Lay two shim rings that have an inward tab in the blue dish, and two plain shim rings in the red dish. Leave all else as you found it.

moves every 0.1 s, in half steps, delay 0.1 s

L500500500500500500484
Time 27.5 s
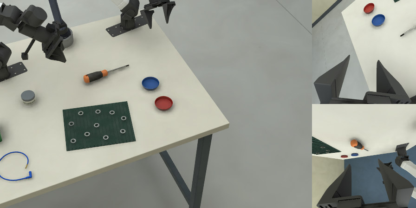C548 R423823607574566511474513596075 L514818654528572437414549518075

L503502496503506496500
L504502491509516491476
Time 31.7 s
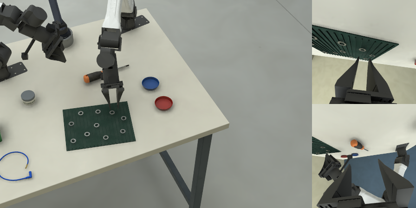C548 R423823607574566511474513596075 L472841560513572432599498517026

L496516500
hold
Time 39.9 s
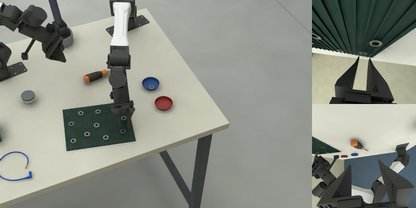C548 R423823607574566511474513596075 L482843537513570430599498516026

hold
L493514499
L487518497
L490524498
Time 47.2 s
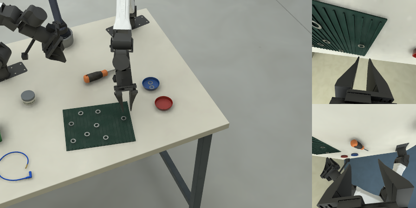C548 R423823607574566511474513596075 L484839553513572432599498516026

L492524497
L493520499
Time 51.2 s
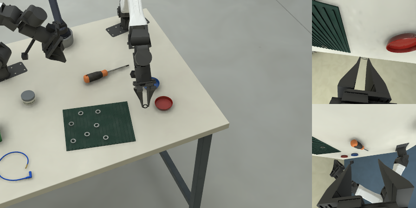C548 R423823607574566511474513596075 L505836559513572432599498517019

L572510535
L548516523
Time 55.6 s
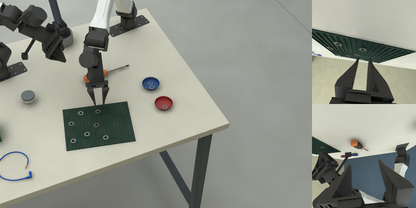C548 R423823607574566511474513596075 L458841560513572432598499517026

L494516501
hold
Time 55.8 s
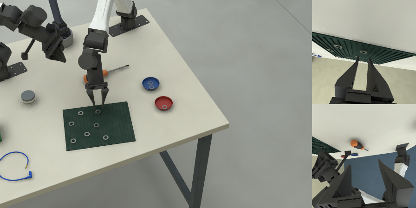C548 R423823607574566511474513596075 L458843560513572432599499517026

hold
hold
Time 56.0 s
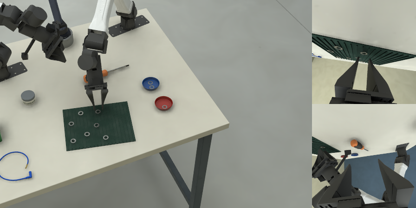C548 R423823607574566511474513596075 L457843560513572432599499517026

hold
L495512503
L493516504
L493522504
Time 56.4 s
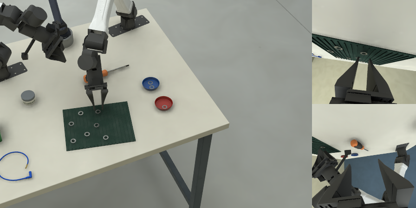C548 R423823607574566511474513596075 L457843560513572432599499517026

L497524504
L501522502
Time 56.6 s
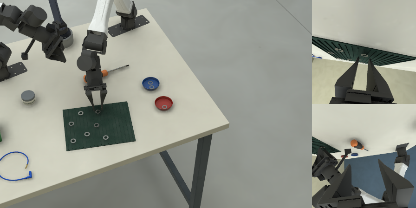C548 R423823607574566511474513596075 L456845560513572432599499517026

L500518500
L496514500
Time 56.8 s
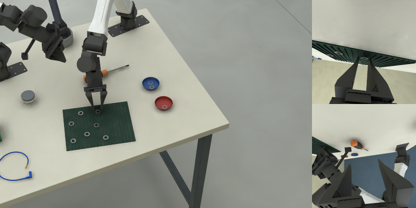C548 R423823607574566511474513596075 L457846560513572432598499517026

L500514500500500500497
L498514501502500499496
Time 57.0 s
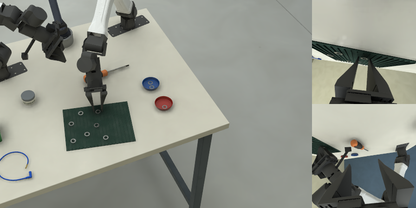C548 R423823607574566511474513596075 L457846560513572432599499517026

hold
L498514501502500499497
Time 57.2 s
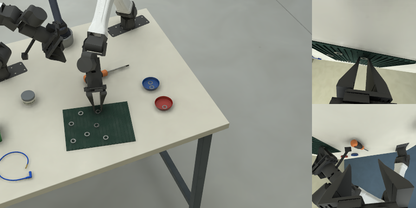C548 R423823607574566511474513596075 L457846560513572432599499517022

hold
L498516501502500499497
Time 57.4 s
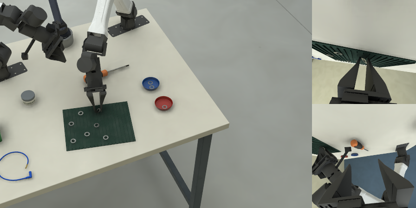C548 R423823607574566511474513596075 L457846560513572432599498517019

hold
hold
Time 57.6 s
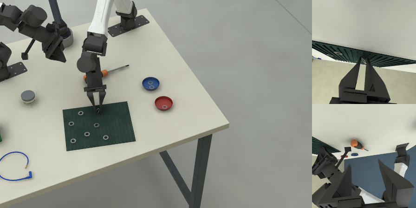C548 R423823607574566511474513596075 L456846560513572432599498517016

hold
L499514503502500499510
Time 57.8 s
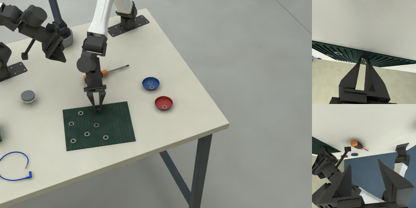C548 R423823607574566511474513596075 L457846560513572432599498517016

hold
hold
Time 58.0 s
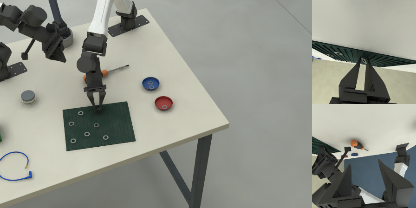C548 R423823607574566511474513596075 L456846560513572431599499517018

hold
hold
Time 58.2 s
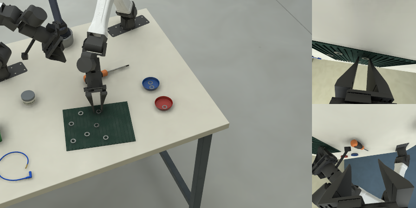C548 R423823607574566511474513596075 L456846560513571431599499517026

hold
L500516504504500498497
hold
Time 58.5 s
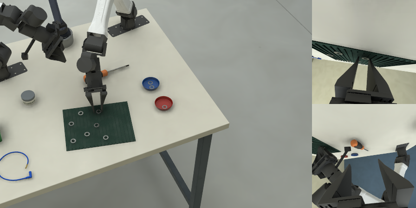C548 R423823607574566511474513596075 L457846560513571431599498517025

L497514504503500501497
hold
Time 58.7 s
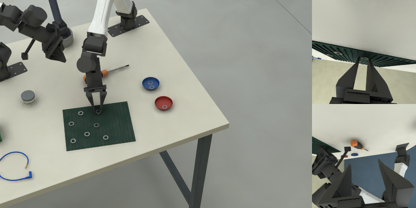C548 R423823607574566511474513596075 L457846560513571431598498518020

L496516505504502500497
hold
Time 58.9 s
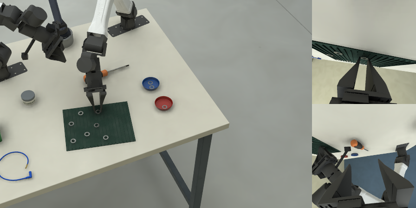C548 R423823607574566511474513596075 L457846560513571431598499518019

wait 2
L497502504
L500486504503500501496
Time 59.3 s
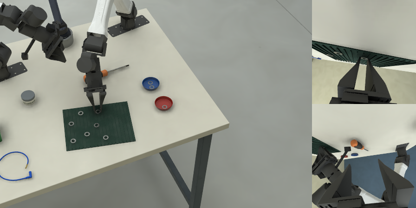C548 R423823607574566511474513596075 L457846560513572431598499517019

L509466504503500501509
L518450504
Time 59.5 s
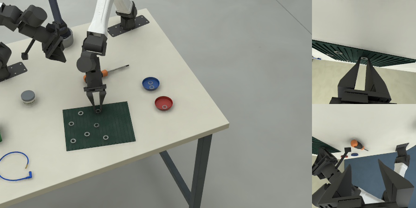C548 R423823607574566511474513596075 L457845560514572432598498518019

L552446500500502500500
L587454498500500500500
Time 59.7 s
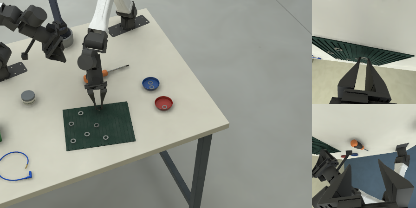C548 R423823607574566511474513596075 L459842561513574434599498517019

L608468500
L610480508501500502500
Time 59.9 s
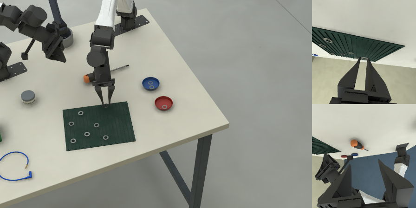C548 R423823607574566511474513596075 L469838561513574434598498517019

L608490518
L606494522
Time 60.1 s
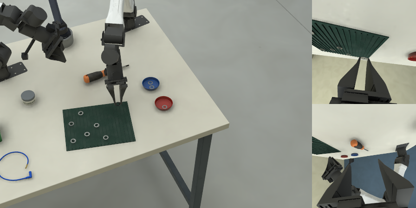C548 R423823607574566511474513596075 L479837562513574434598498517019

L607494528
L608492530
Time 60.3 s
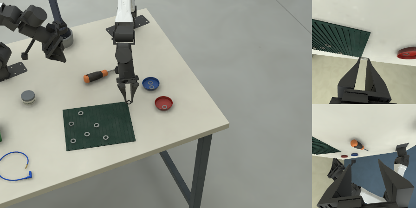C548 R423823607574566511474513596075 L489837564513574434599498517019

L607494533498502501500
L603496534
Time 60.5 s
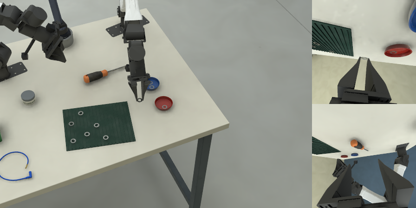C548 R423823607574566511474513596075 L500836567513574434599498517019

L590502535497502499500
L575510531
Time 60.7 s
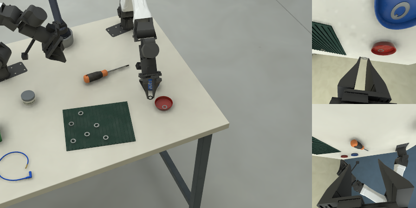C548 R423823607574566511474513596075 L509837570512574434599499516019

L549518522
L531520511
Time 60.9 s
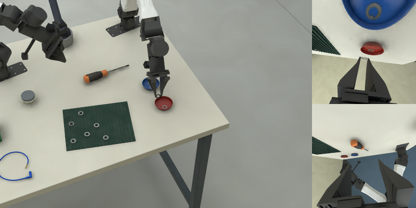C548 R423823607574566511474513596075 L516838573512574434599498516019

L516516505497500499500
L507512501
